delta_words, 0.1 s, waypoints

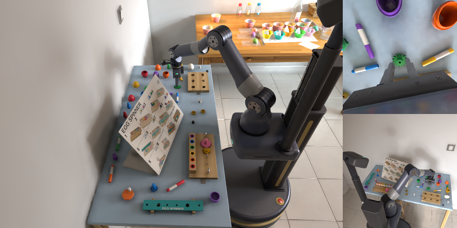R -6 919 1234, 0 100 -1, -1 1 100, 33. Base. Camera 957, -3 70 71, 100 5 0

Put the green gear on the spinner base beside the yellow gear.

R right 1 down 17 B500500500
